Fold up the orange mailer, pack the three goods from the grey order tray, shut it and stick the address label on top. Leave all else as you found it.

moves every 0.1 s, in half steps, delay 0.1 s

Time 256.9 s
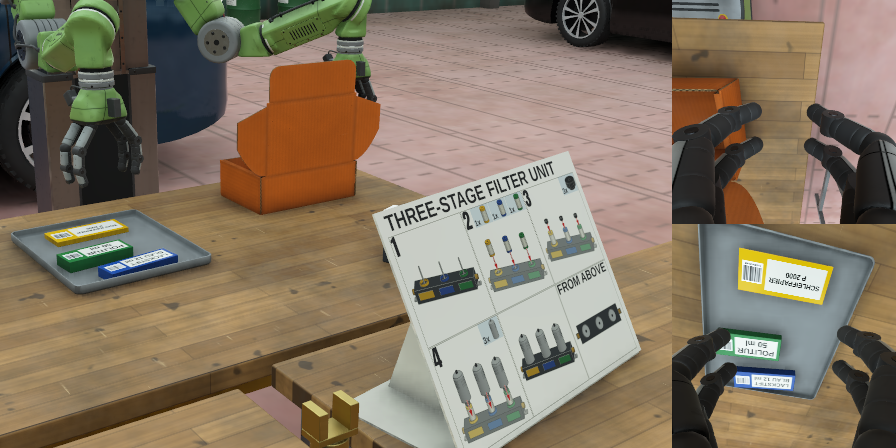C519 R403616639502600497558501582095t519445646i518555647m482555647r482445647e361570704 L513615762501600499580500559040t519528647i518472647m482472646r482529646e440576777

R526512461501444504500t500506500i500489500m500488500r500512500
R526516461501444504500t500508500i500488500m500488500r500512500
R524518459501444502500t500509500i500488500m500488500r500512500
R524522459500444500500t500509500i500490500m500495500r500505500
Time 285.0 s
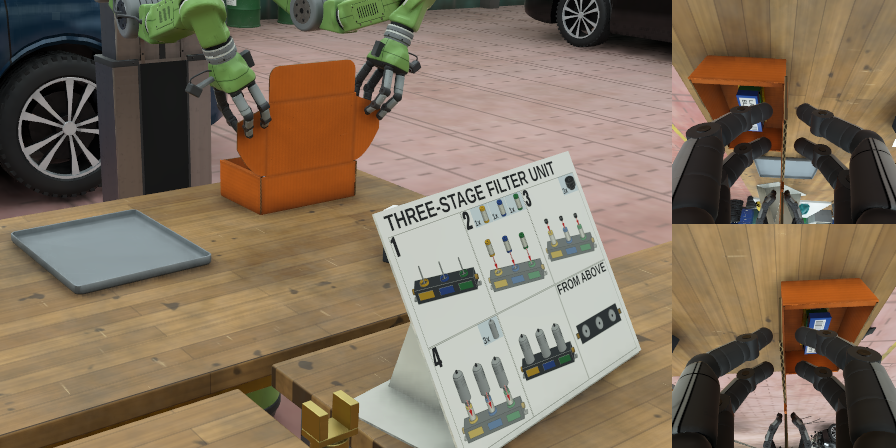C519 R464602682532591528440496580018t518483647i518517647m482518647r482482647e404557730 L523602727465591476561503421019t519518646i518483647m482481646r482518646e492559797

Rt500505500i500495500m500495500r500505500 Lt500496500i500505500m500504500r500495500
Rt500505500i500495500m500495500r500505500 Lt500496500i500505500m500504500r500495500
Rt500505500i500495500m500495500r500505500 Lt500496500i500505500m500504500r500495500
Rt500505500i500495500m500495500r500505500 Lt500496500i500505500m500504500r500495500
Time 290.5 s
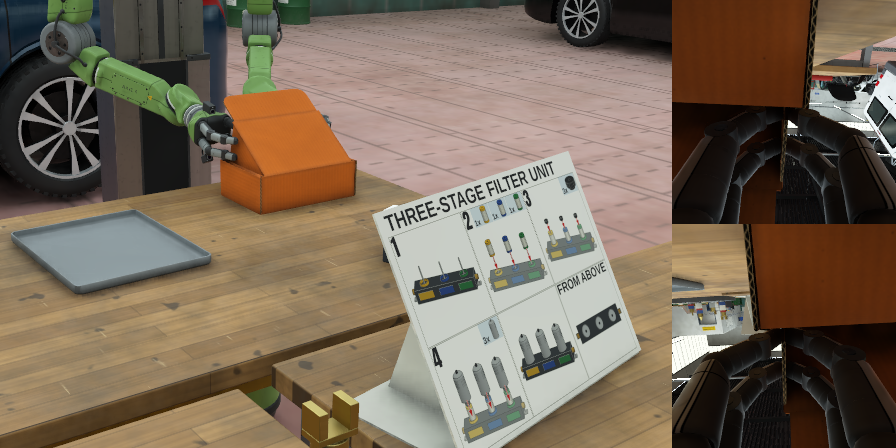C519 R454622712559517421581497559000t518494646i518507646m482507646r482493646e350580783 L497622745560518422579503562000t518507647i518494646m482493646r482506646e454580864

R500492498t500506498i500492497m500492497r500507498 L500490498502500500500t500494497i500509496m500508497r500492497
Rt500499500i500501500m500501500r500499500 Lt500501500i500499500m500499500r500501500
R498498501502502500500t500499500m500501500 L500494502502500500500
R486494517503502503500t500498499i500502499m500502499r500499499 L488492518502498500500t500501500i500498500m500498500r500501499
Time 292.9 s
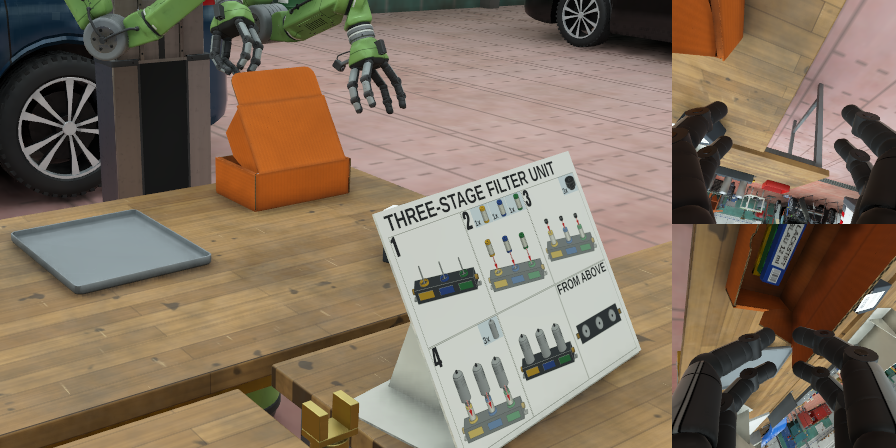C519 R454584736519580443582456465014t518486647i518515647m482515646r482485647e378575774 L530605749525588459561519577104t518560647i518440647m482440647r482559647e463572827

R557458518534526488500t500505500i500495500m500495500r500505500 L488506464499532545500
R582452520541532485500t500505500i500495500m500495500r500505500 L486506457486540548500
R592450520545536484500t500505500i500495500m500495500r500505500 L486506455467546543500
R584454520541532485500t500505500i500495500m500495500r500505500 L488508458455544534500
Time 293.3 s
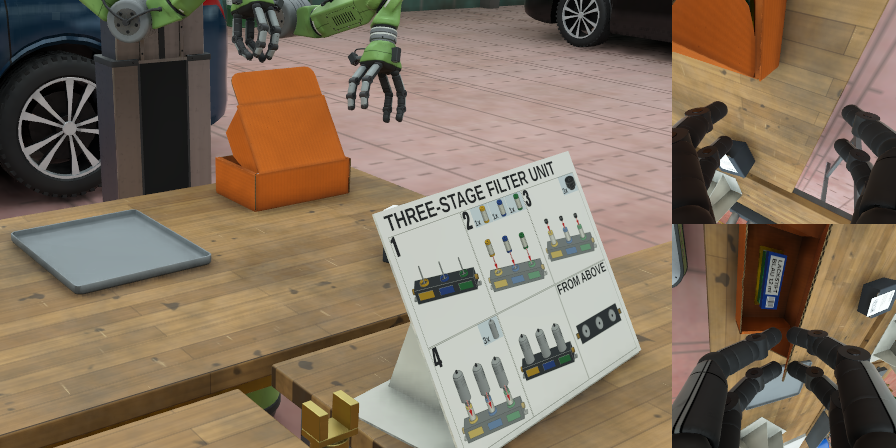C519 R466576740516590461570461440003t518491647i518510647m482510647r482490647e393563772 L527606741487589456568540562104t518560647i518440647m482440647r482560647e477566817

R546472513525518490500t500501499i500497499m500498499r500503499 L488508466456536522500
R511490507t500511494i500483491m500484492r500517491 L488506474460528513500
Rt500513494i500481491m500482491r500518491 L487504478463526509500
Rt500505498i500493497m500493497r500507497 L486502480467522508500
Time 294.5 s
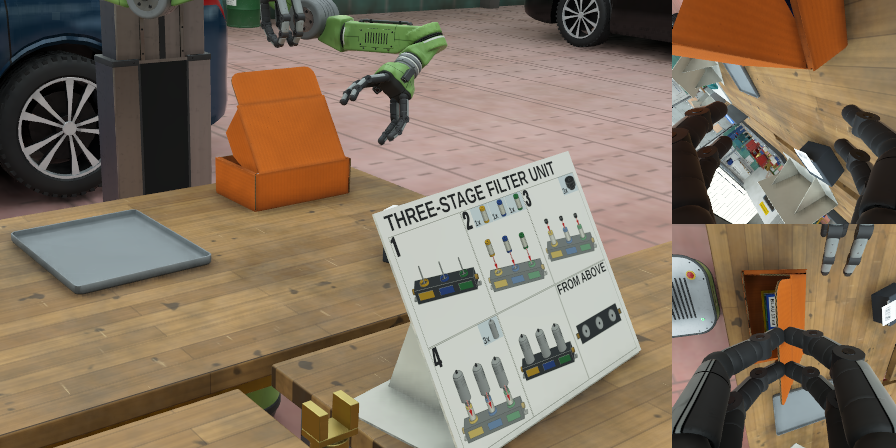C519 R477570743518596476557470424000t518494646i518507647m482507646r482494646e402551770 L523608730448556436570571507104t518560647i518440647m482440647r482560647e490566812

Rr500504498
R496498499
hold
R496500501 L496500501
R491512510t500502498 L474516498
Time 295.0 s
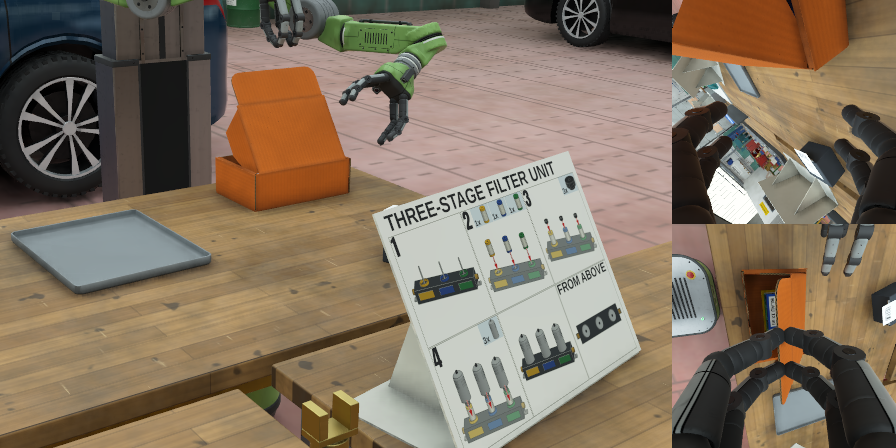C519 R477570743518596476557471424000t518494646i518507646m482507646r482494646e402551770 L523608730448556436570571507104t518560647i518440647m482440647r482560647e490566812

R487530519 L442538494499502498500
R490538514 L427552478
R500534500m500497498e494512501 L431556454500500500500
R507526489t500503499e499500496 L446548450501498502500
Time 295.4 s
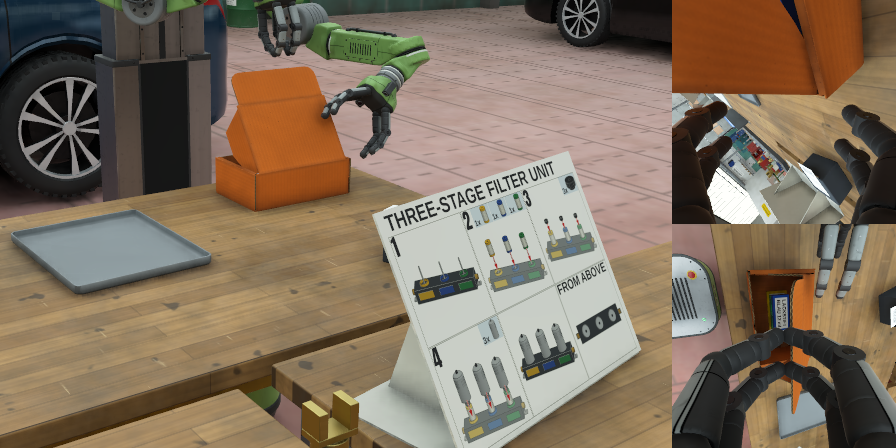C519 R476576745518596476557470424000t518494646i518507646m482507646r482494646e399555771 L512616726448557436570571506104t518560647i518440647m482440647r482560647e484570814

R507522487 L460538460503496505500
R506516491 L475524477504494507500
R503514497500500500500 L484508496504494507500t500499500
R488526514505500503500 L492498508502496500500
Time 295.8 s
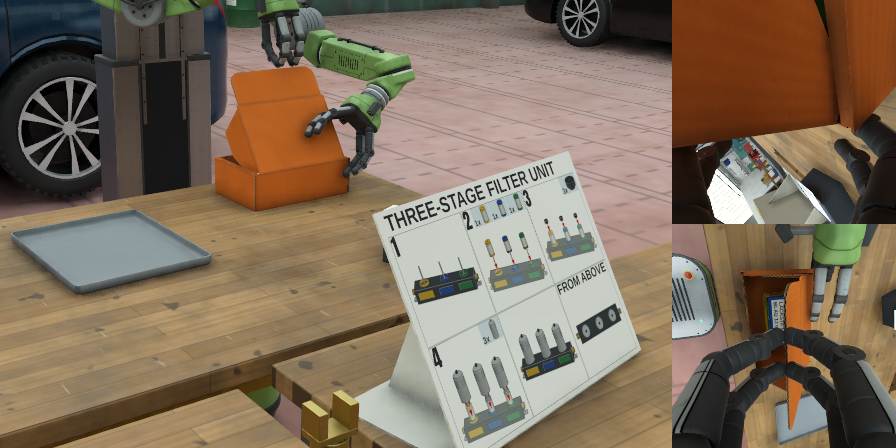C519 R478581743517596477557471424000t518494646i518507646m482507646r482494646e399556770 L505624719447556436567574509104t518561647i518440647m482440647r482560647e482572810

R471542534512500509500 L491498510497502495500
R462560546512500509500t500503499i500495498m500494498r500505498 L489500510492508490500
R462572548509500506500t500505498i500493497m500493497r500507497 L489502510489512487500
R469570542499500498500m500494498 L492502508490510489500i500500499
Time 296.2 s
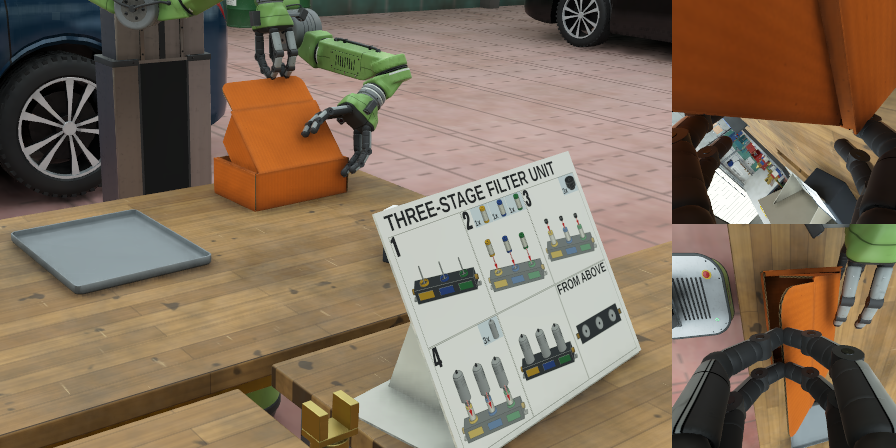C519 R472591750512598483559479422000t518495645i518504645m482505645r482495645e395558771 L503623721448556436571570505105t518561646i518440647m482440647r482560647e480573812

R478560530488500491500t500506498i500495498 L495502505494506492500
R485548519477500484500i500495498m500494498 L497502503497504495500t500498500
R489540512468500478500
R492534508465500473500t500507498i500494498m500493498r500508497 L498500501
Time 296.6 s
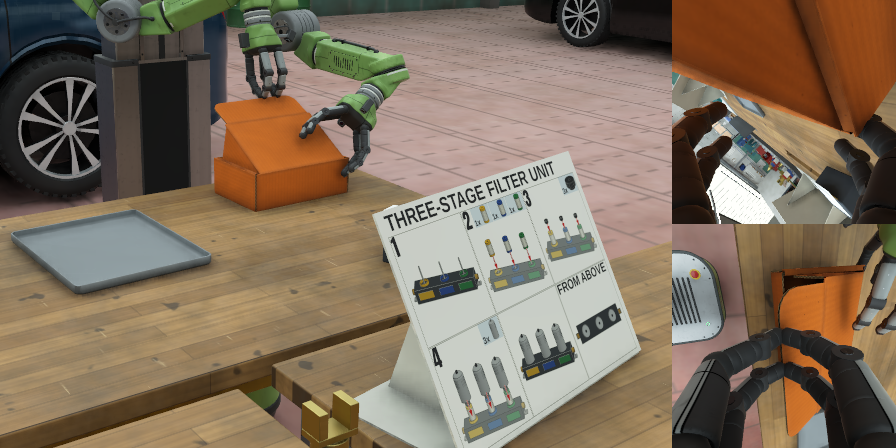C519 R468602756520594472557466425000t518494646i518504645m482505645r482495646e384566774 L502624721448556436575566498104t518561646i518440646m482440647r482560647e479574813

R495532505465500473500
R498532501465500473500 Lt501497501
R500532500465500473500
R503532497465500475500t501508497 Lt502494502
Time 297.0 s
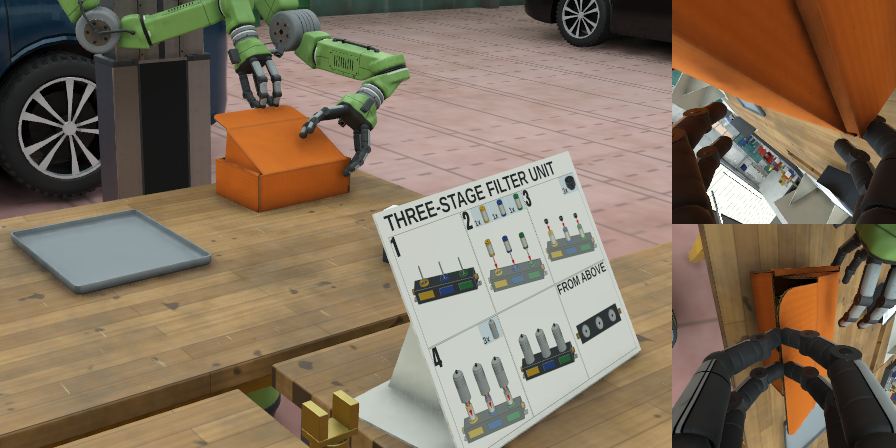C519 R467608757537579451548439437000t518494647i518503645m482506646r482494646e371572773 L502623721448556436575566497108t517564645i518440646m482440647r482560647e479574813

R505532495465500475500 Lt502492502
R508528494471500476500 Lt502490502
R510526492478500482500t501506498m500493497 L494504507505496505500t502488502
R511524488485502486500t500502499i500497499m500497499r500504499 L495502505t502489502
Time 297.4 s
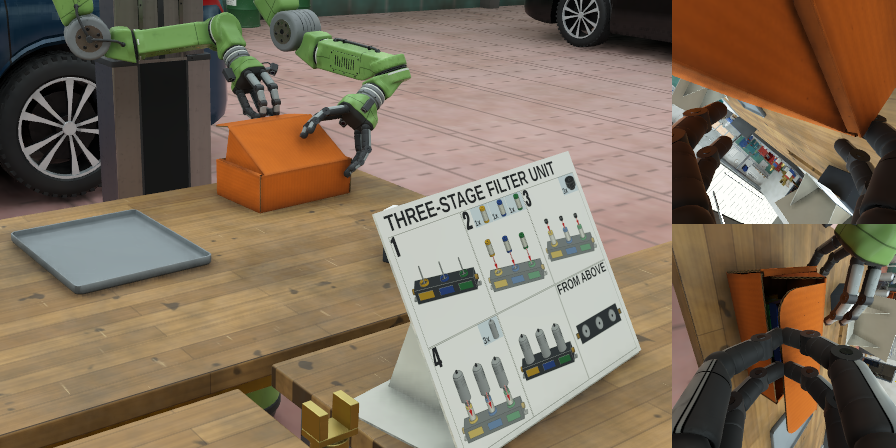C519 R467613756549559436536420453000t518495646i518504645m482506646r482494646e365575770 L503623721448556436575566496108t518564646i518440646m482440647r482560647e480574812

R511522488488502489500t499500500i500499500m500501500r500499500 Lt502490502
R511518488490500491500t500499500i500501500r500499500 Lt501492501
R509516488489500493500t500499500i500502500m500502500r500498500 L495500503501496502500t501493501
R510512486495500497500t501499499i500502500m500502500r500498500
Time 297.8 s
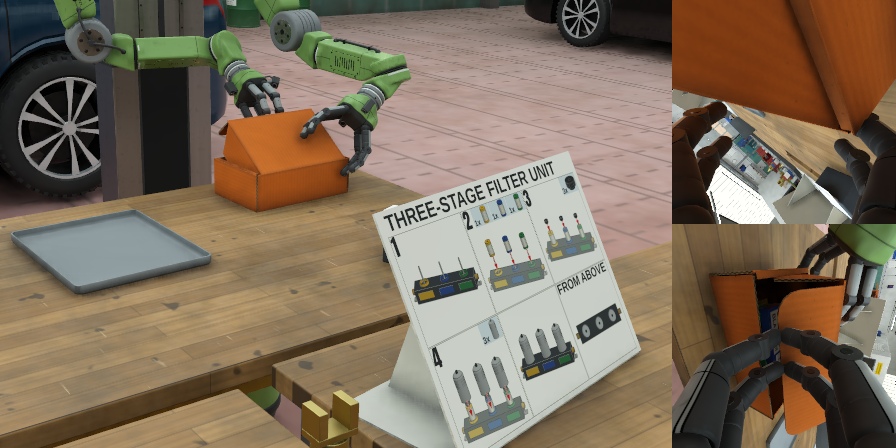C519 R470617753552550431530414460000t517492647i518505646m482507646r482492647e365577770 L503624721448556436574567498101t519557647i518440646m482440647r482560647e480574813

R512510484502500500500t500497499i500504500m500504500r500496500 Lt500496501
R512506484509500506500t501494499i500509501m500506500r500495500 Lt500497501
R510506486512502509500t501494499i500512502r500495500 Lt500498500
R509506488512502509500t501497500i500513503m500506501
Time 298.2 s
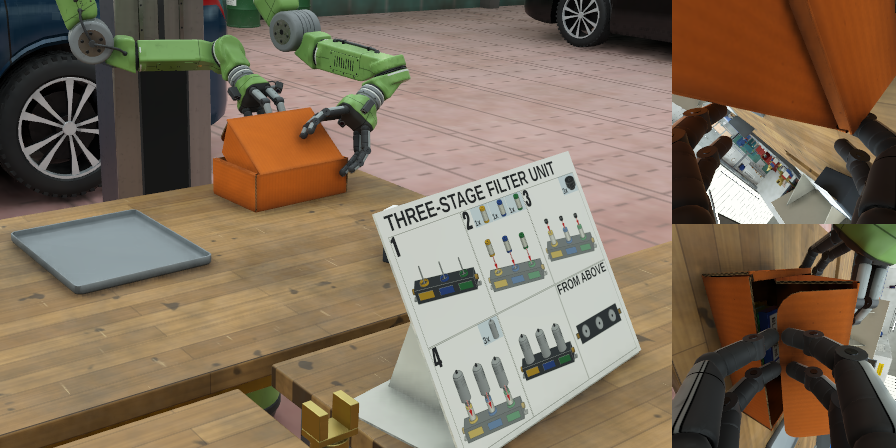C519 R472620750551553432532415458004t518487646i518507644m482510646r482488647e366577771 L502624721448556436574567498100t519557647i518440646m482440647r482560647e479574813

R509506488512500509500i500512503m500505501 Lt500499500
R509502490511500507500i500511503m500504501 Lt499500500
hold
Rm500500501 Lt500501500
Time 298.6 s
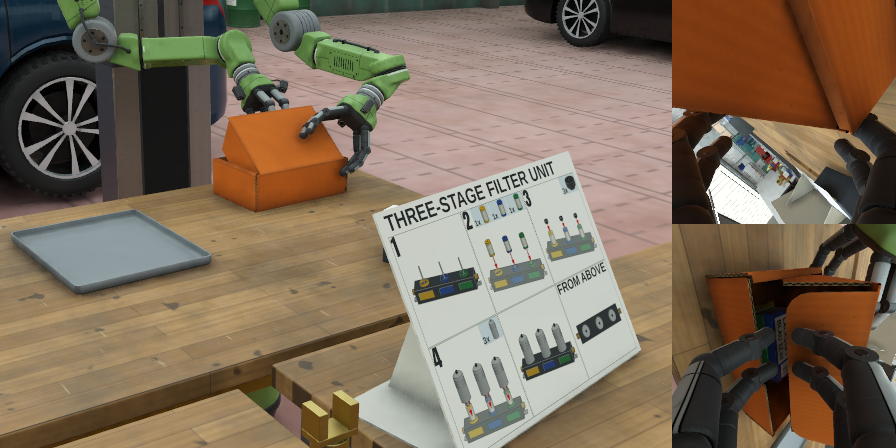C519 R474621748548561437537421451014t519485646i518515646m482516647r482486647e368577772 L502624721448556436574567499101t518558647i518440646m482440647r482560647e479574813

Ri500506503m500499500
Rm500498500
Ri500504502
Ri500503502 Lt500501500
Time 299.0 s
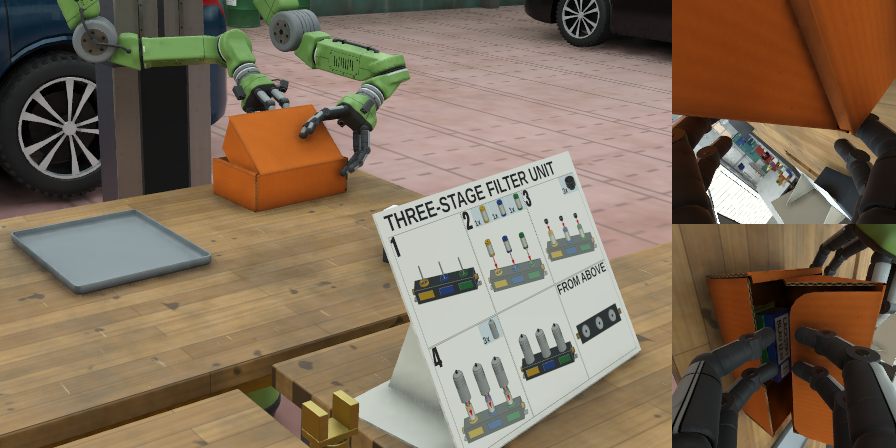C519 R474621748548561437537421451017t519485647i518518647m482515647r482486647e368577772 L502624721448556436574567499103t518559647i518440646m482440647r482560647e479574813

R498500500i500502502
R493508494512496509500 L490500508494502492500
R486516488528492521500i500501501 L482504514486506482500
R485514492529494524500i500500501 L482506514486510480500
R490508500520498517500i500502501 L485506513491510486500
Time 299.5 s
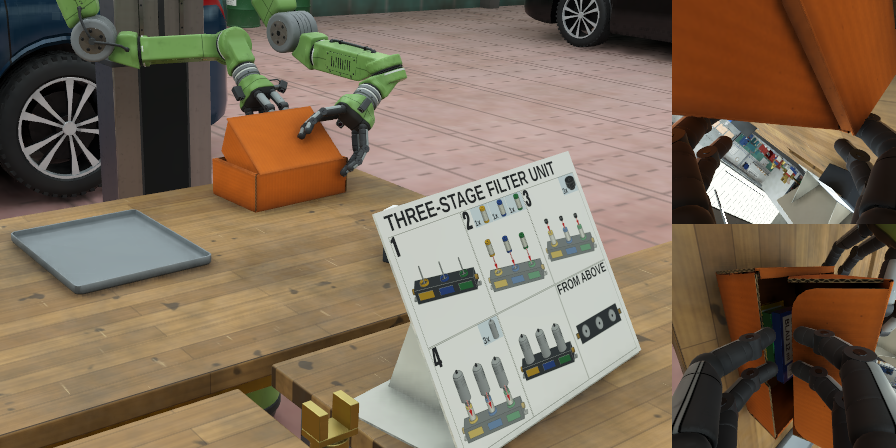C519 R472623747545570444544429445014t519485647i518515648m482514647r482486647e368576773 L501624722450556434578563494104t518560647i518440646m482440647r482560647e476575815

R492504506512500509500i500504501 L489506512493510488500
R494500509m500501500 L491510512491512487500i500499501
R488496516 L488512514491514487500
R482494524i500506501m500502500 L488512516489514485500
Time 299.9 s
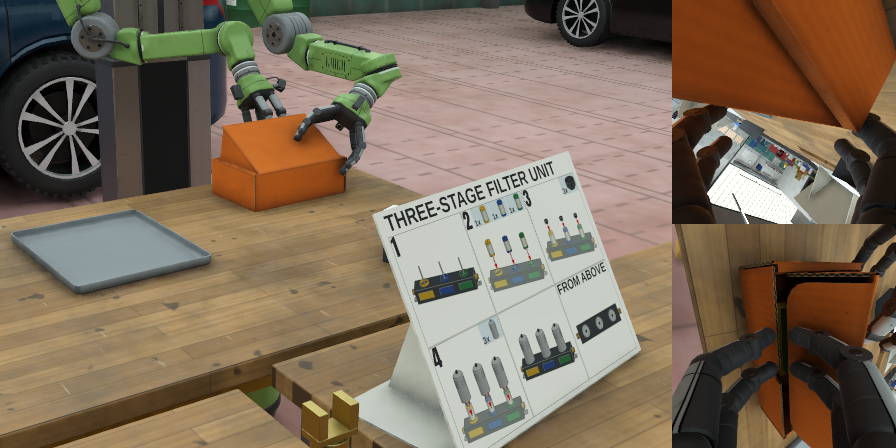C519 R470625749539579452550438439011t519485647i518512647m482513647r482486647e368575774 L500624723451556433583554485104t518560647i518440646m482440647r482560647e474576817

R473490535 L490512516488516481500
R465484543i500503500 L490512516487516478500
R462476544i500498499 L492510515484516480500i500505501
R465472543 L493512513484518480500
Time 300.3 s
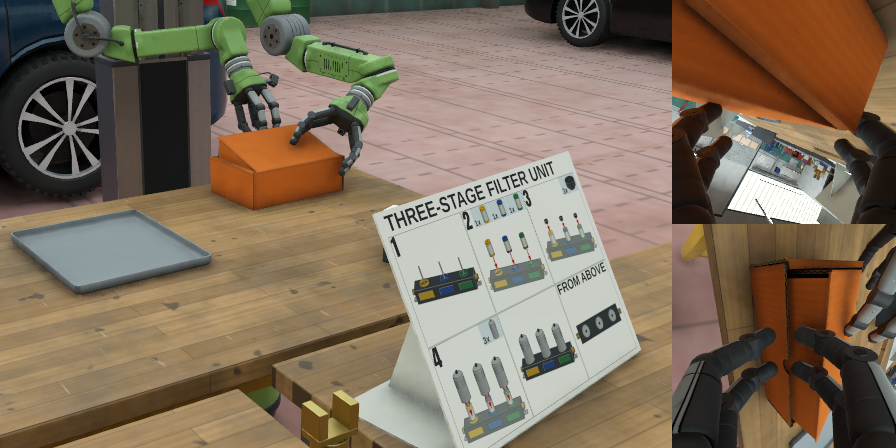C519 R464623755539579452550438439017t519485647i518518648m482514647r482486647e364574772 L498626726451556434586543473108t518560647i518436646m482440647r482560647e473578819

R476476531i500497499 L495510511488516483500i500506501
R488482518 L495510511489512485500i500506501
R494490507 L498508510493508488500i500506500
hold
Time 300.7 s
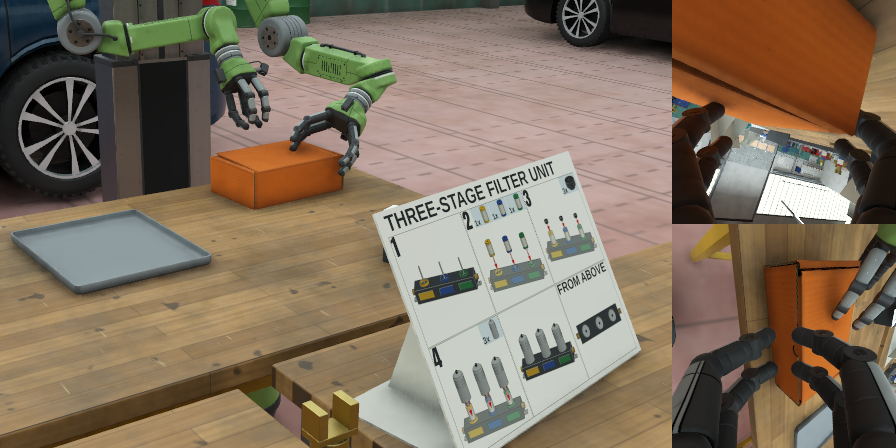C519 R459618762539579452550438439014t519485647i518515647m482515647r482486647e361572769 L497628728451556433587530461105t518560647i518439647m482440647r482560647e472579820

hold
R500500502 L500502502499502498500
L500502502i500505501
hold
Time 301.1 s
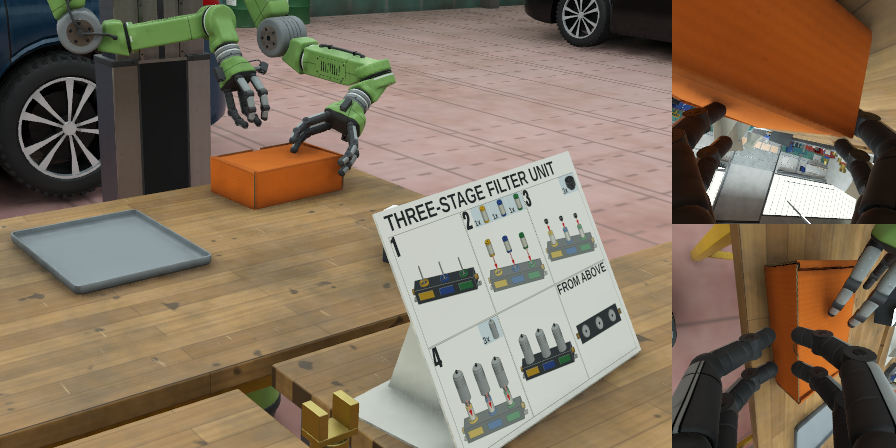C519 R459618762539579453550438439014t519485647i518515647m482515647r482486647e361571769 L497628728451556433587527459105t518560647i518439646m482440647r482560647e471579821

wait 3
R501500502
hold
hold
Li500506502
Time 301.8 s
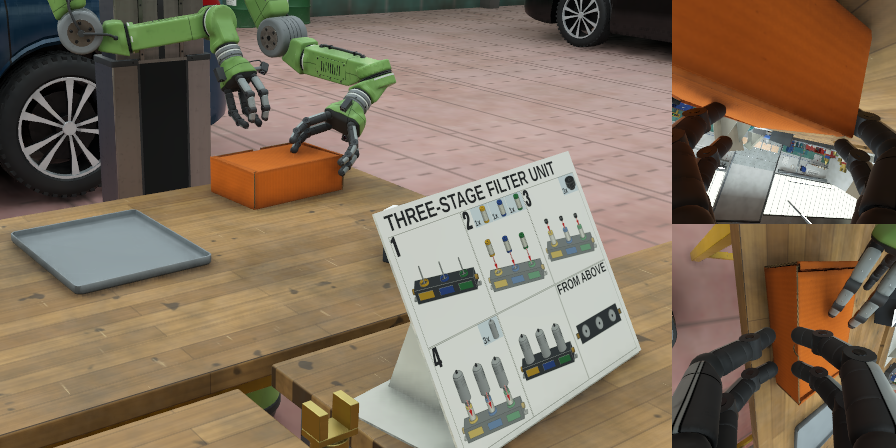C519 R459618762539579453550438439014t519485647i518515647m482515647r482486647e361572769 L497628728451556433587527459105t518560647i518439646m482440647r482560647e471579821

hold
R499490494t500496500i500504500m500504500r500495500 L504494509503496503500
R500470475498500500500t500492500i500508500m500508500r500491500 L520474529513482515500i500506501
R498460456495500497500i500508500m500508500 L534452545517474523500i500503500
R495466437493500494500 L539444553514482520500i500497499
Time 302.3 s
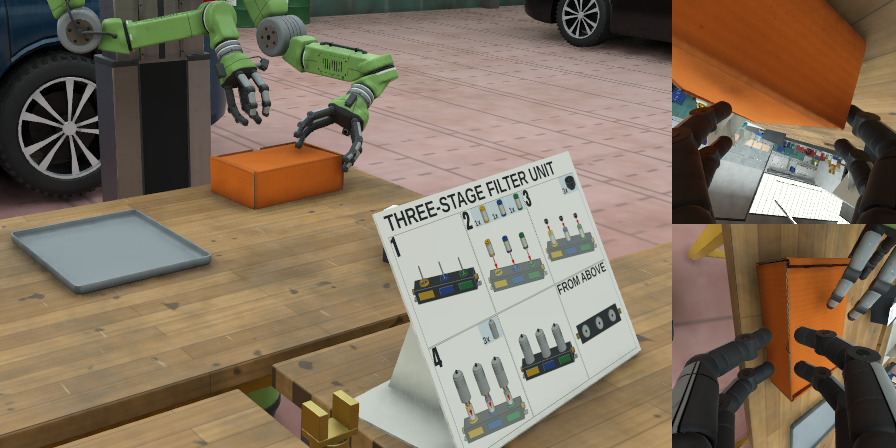C519 R460614759540578452550438439023t519480647i518519647m482519647r482481647e361571770 L500625733452557433588536468099t518560647i518445648m482440647r482560647e471579822

R492480422491500494500 L530446546511486513500t500496500i500500499m500503500r500496500
R493490410491500494500 L513458530518474509500t500495500i500502499r500495500
R494496406490500491500 L492470515529462509500t500495500m500503500
R493498404490502491500 L477478503535454510500t500496500i500504500m500504500r500495500
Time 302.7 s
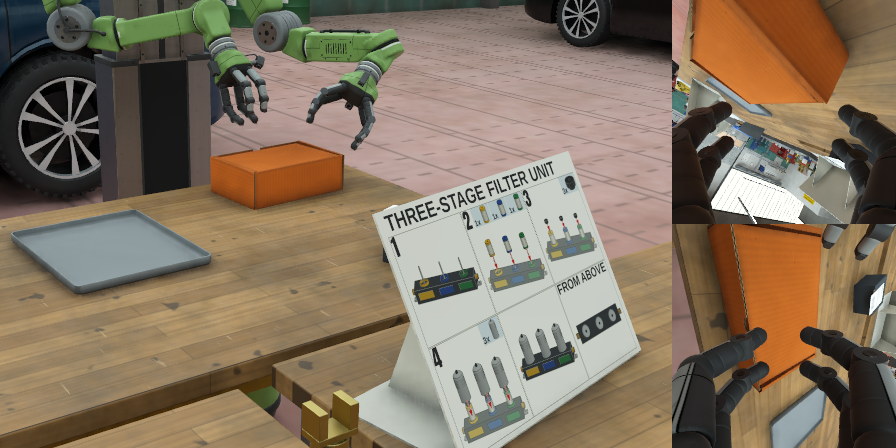C519 R459610741543574448547433443030t519477647i518523647m482523647r482477647e356571774 L505615741459561432588547490095t518556647i518445647m482442647r482556647e468576826

R493498404490502491500 L468484494535452510500i500505500r500495500
R493500404489500493500 L467486492535452510500i500505500m500504500r500495500
R494500404489500493500 L467486490534452512500t500498500i500505500m500504500r500495500
R495500402489500493500 L467486490532452512500t500497500i500505500r500495500
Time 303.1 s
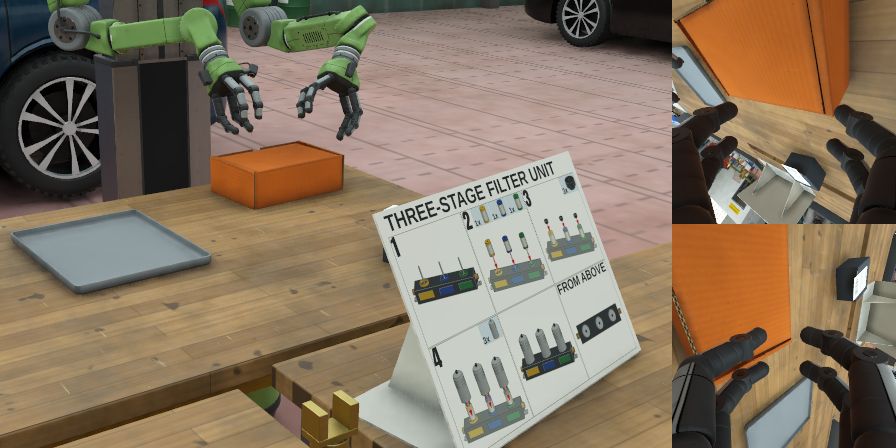C519 R458610720546568443543427447030t519477647i518523647m482523647r482477647e356572781 L499612740477575439579551533087t518553647i518450647m482446647r482551647e460575831

R495500402490500491500 L467488490535452510500t500497500i500505500m500504500r500495500
R495498402490502491500 L469488491535452510500t500497500i500505500m500504500r500495500
R494500404489502493500 L469488491534452512500t500497500i500505500m500504500r500495500
R495500402489500493500 L467488490534452512500t500496500i500505500m500504500r500495500
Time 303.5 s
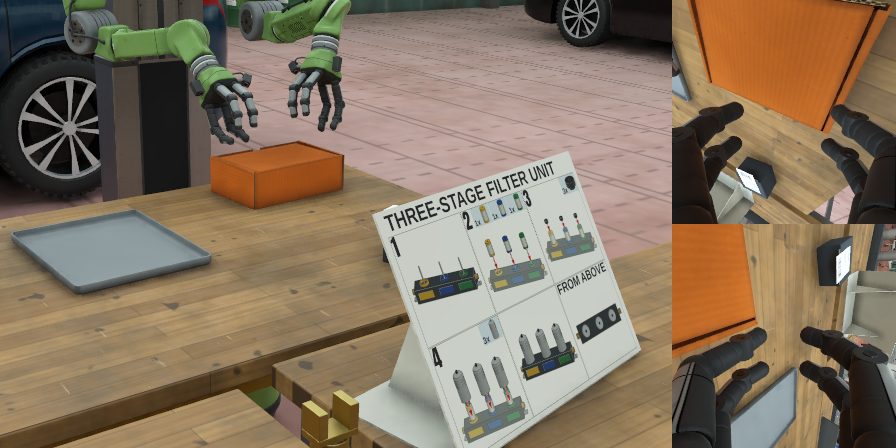C519 R457610699550562439539421452030t519477647i518523647m482523647r482477647e364574784 L493610738490588453556544570078t518550647i518456647m482451647r482545647e458571831

R495500402490500491500 L467486490536452511500t500496500i500505500m500504500r500495500
R495498402490502491500 L468486488536452511500t500496500i500505500m500504500r500495500
R495498402491502494500 L470486489534450512500t500497500i500505500m500504500r500495500
R495498402491500494500 L469488491534450512500t500496500i500505500m500504500r500495500
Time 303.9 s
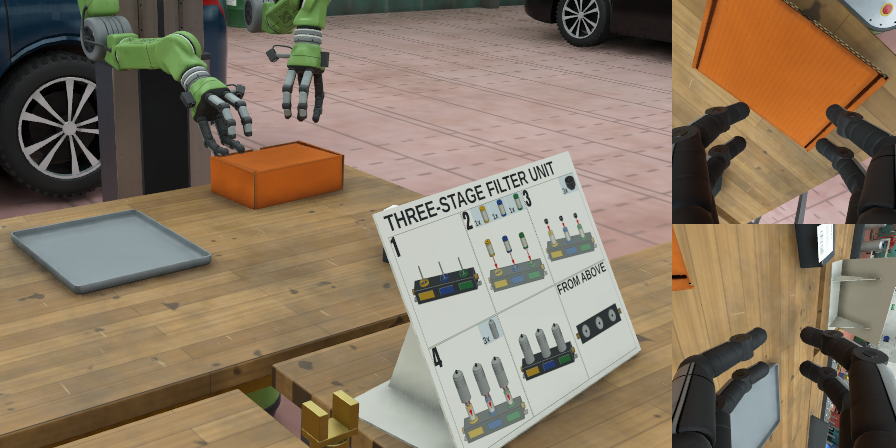C519 R457609677553554435534416458030t519477647i518523647m482523647r482477647e373577779 L486608736495597475523525594068t518545647i518461647m482455647r482540647e461565823

R494500404491500494500 L469488491536452511500t500495500i500505500m500505500r500495500
R494500404489500493500 L469488491536452511500t500495500i500505500m500505500r500495500
R496500404490500491500 L469488491535452510500t500495500i500505500m500505500r500495500
R496498404492502492500 L471488491534450512500t500495500i500505500m500505500r500495500
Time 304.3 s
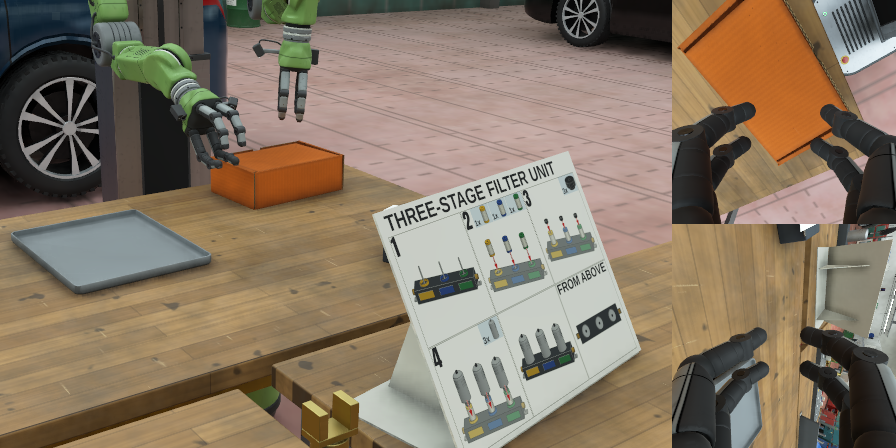C519 R456609656555547431530412464030t519477647i518523647m482523647r482477647e382578768 L480606734492600499487500599057t518540647i518467647m482460647r482534647e464555810

R495498419493502494500 L475490492529458509500t500495500i500505500m500505500r500495500
R498498456 L486494497517478506500t500495500i500505500m500505500r500495500
Lt500495500i500505500m500505500r500495500
Lt500495500i500505500m500505500r500495500
